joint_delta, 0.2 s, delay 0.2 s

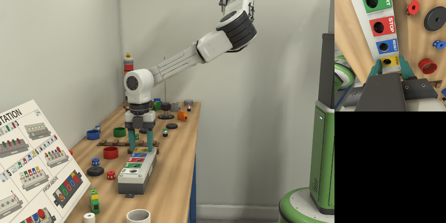R joints -91 78 121 106 112 64 67, 664 335 65, 0 0 -100, 100 0 0, 50. Torso joints 540. Base. Camera 435 1451 459, 12 -97 -23, -99 -12 -3

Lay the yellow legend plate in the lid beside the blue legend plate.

R501499501497501499501515 B500500500
